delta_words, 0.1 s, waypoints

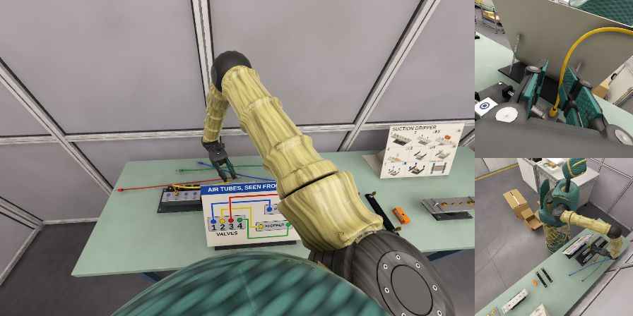R -40 653 517, 46 16 -87, -89 0 -46, 31. Base. Head -30 46. Camera 834, 0 72 69, 100 0 0

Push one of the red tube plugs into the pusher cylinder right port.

R right 30 away 10 tipnear 1 ccw 10 tipright 1 B500500500 E502500
